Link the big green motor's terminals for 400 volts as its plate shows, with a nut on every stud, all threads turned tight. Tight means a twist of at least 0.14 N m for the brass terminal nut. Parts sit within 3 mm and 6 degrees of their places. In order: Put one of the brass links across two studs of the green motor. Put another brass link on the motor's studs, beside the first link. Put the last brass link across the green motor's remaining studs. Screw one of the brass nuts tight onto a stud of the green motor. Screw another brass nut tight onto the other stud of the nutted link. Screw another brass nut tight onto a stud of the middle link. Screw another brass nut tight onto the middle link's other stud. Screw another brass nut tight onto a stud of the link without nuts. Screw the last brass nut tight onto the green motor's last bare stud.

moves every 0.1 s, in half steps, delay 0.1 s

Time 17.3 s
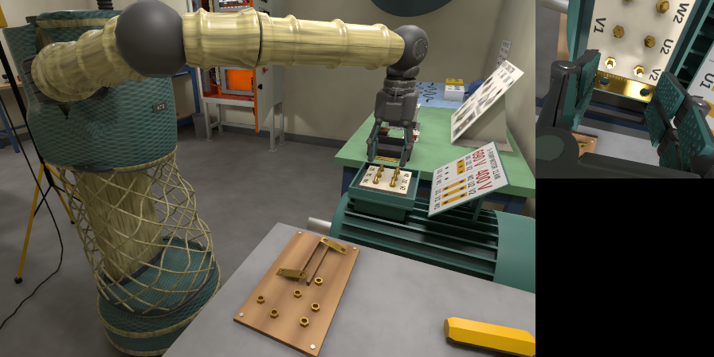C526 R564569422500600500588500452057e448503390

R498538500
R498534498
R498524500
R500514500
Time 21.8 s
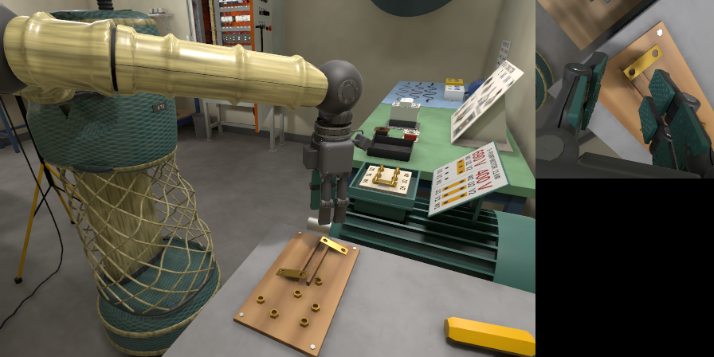C526 R518581380501600500505500400045e399503354

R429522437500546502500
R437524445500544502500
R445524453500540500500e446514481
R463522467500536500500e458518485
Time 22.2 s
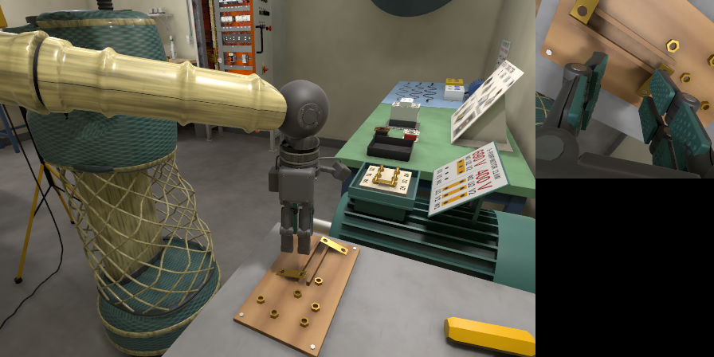C526 R504586368500600500474500404045e387504350

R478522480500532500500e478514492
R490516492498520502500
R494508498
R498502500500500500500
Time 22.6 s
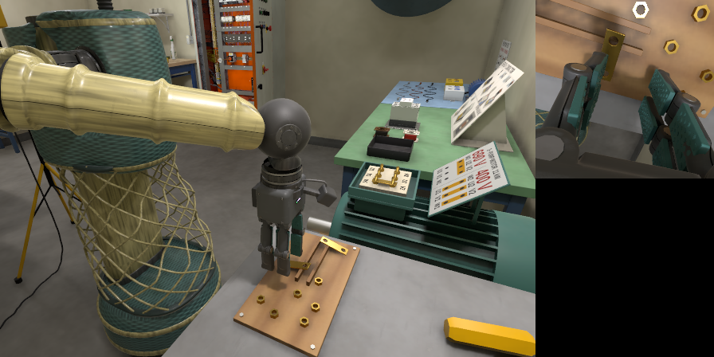C526 R498591362500600500452500412045e382507348

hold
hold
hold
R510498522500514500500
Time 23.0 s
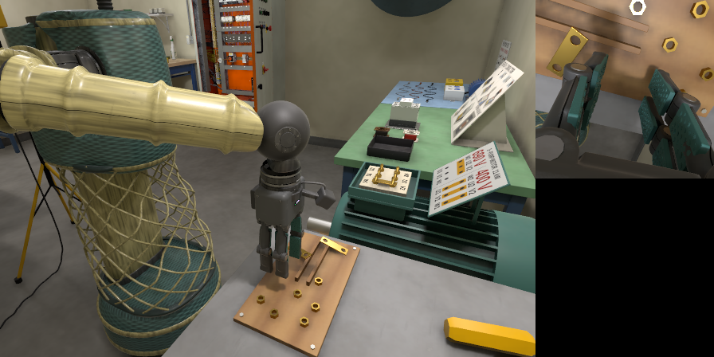C526 R498591362500600500452500412045e381507348

R517498544500530500500
R523500558500538500500
R525500560500542500500
R521500550500540500500
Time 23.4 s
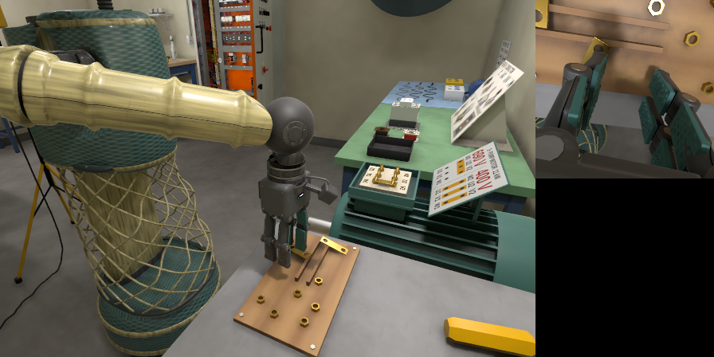C526 R502591372500600500433500425045e388505350

R515500536500534500500
R508498522500520500500
R504498512
hold
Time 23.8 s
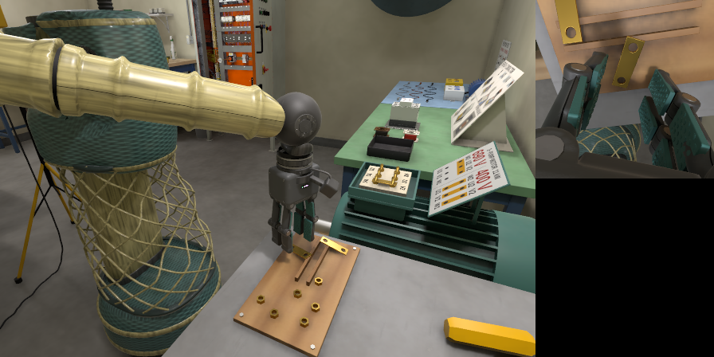C526 R504591378500600500420500441045e391503351

hold
hold
R500510500500500500481
R500520502
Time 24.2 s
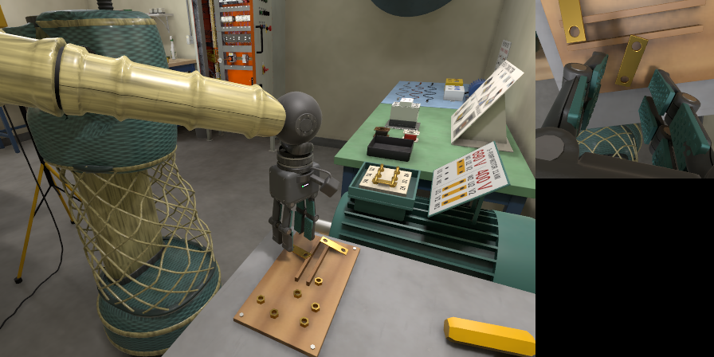C526 R505592379500600500420500441043e392504351

R500526502
R500526502
R500516500
R500504500
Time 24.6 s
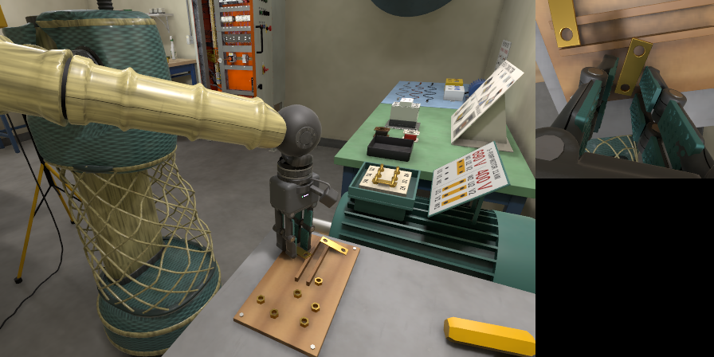C526 R505597379500600500420500441026e393506351

hold
R500500502500500500486
hold
hold
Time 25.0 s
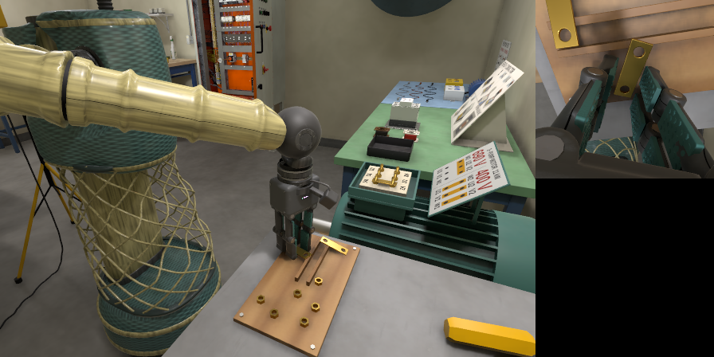C526 R505597379500600500420500441018e393506351

hold
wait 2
R506474506500498500490
R514450514500496500500e504486504
R537444535502494502500
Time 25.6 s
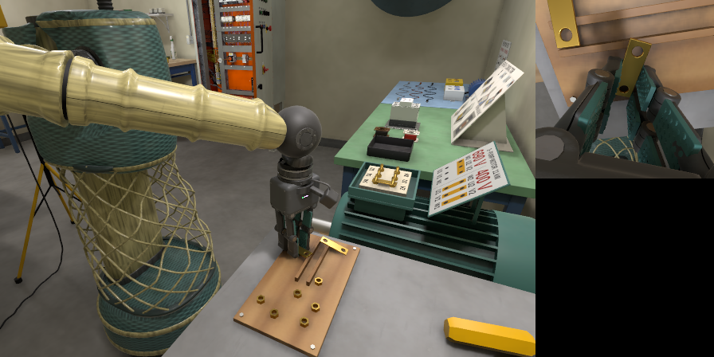C526 R506593380500600500420500440017e393504352

R561454555504490504500
R577460567502488504500
R579464572502486502500
R577464571504486502500
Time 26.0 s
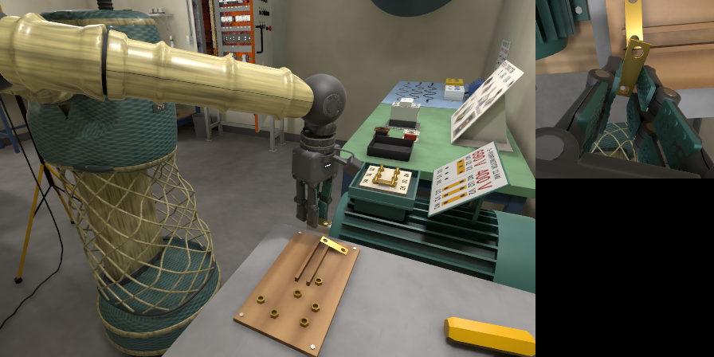C526 R519584392497600502425499434017e410500360

R577468569504486504500
R579470570504486504500e583502554
R579472570504484504500
R579476570504484502500
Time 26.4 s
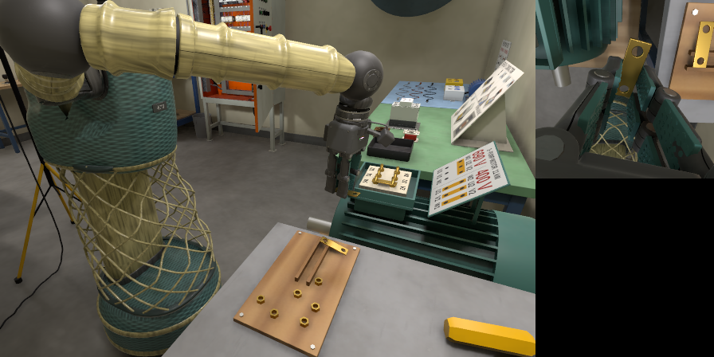C526 R535577405494600505432499427017e424499369

R581480572504486502500
R579490570504486504500
R577496569502486504500
R567500559502486502500
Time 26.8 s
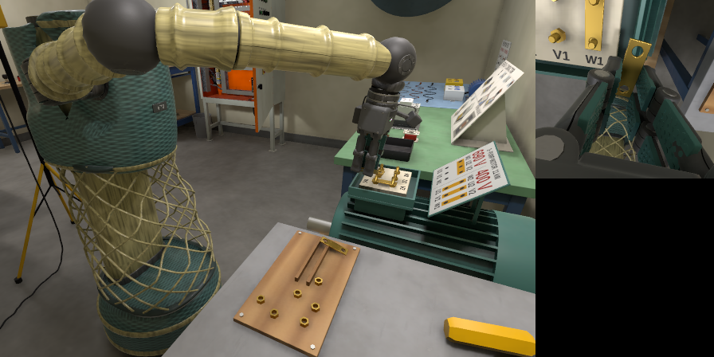C526 R554573423489599508442500418017e447502389

R555504551502486502500
R537514533502488502500
R522520518502490502500
R508518508
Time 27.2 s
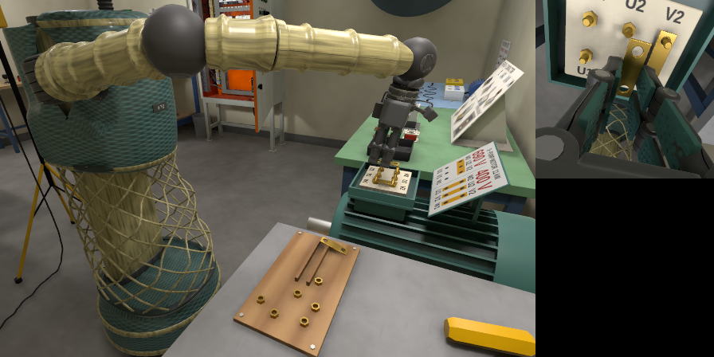C526 R565575432486599508451500413017e457506401

R502514502
R500510498
R500506500
R500502500
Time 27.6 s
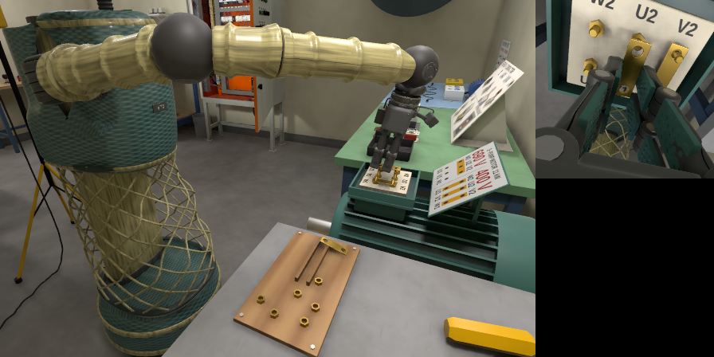C526 R566578433485599508452500412017e458508401

hold
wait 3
R498500500
hold
hold
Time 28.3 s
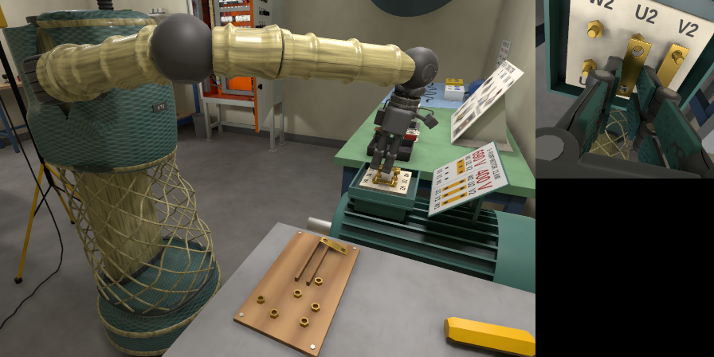C526 R566579433485599508452500412017e458508401

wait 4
R500504500
R500508500
R500508502
R500506502
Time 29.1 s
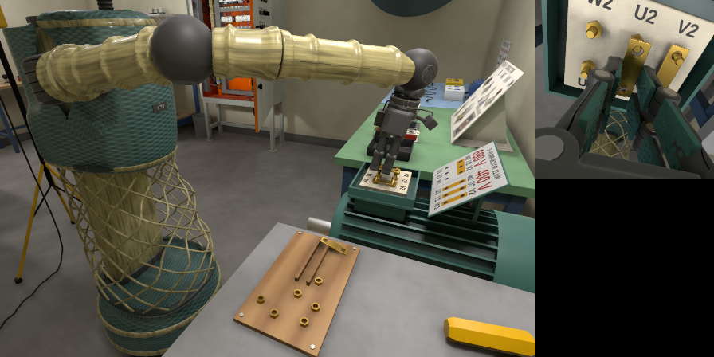C526 R566579433485599508452500412017e458508401

R500504500
R500504500
hold
hold
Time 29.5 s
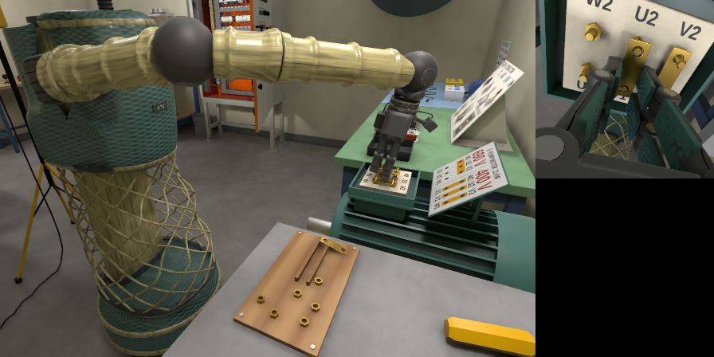C526 R566581433485599508452500412017e458509401

hold
R498508500
R500516500
R500514500
R500504502500498500510
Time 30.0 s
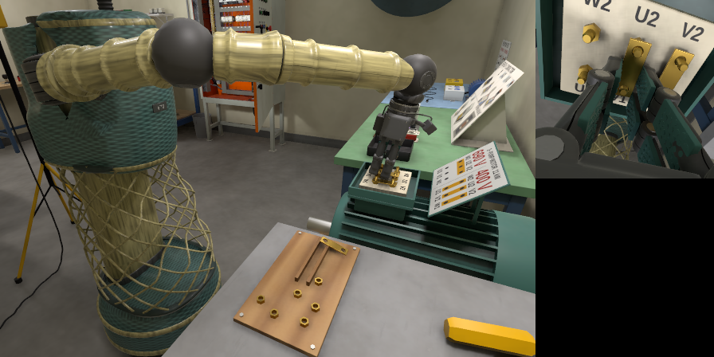C526 R566583433485599509452500412017e458510401

R498500500500500500509
R500500500
R500500500
hold
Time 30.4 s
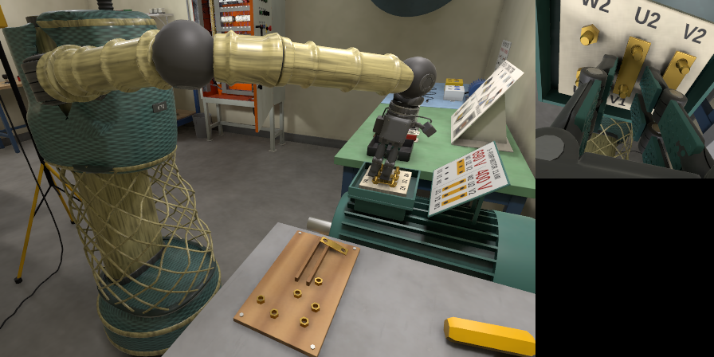C526 R566583433485599509452500412026e458510401

hold
R498476498
R492454490500500502518
R471452463
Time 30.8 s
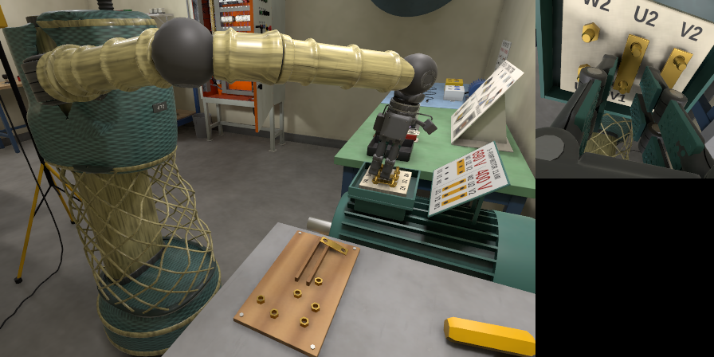C526 R565578432485598509452500412030e457507400

R449468437500500502500
R438484419502500504500
R436496417
R438504419502502504500
